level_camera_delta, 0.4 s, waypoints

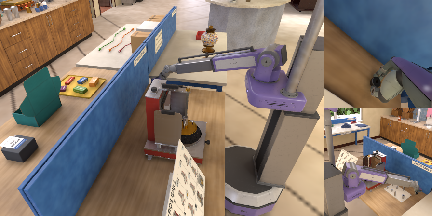R -62 1001 1641, 0 100 0, -97 0 23, 22, tips 15 27 122, 23 64 123, 6 65 123, -8 31 75, -17 31 66. Base. Camera 1021, 0 59 81, 100 1 0

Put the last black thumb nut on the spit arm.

R501493500500500500485t502521493i498487497m500490496r500499495l502499494 B500500500
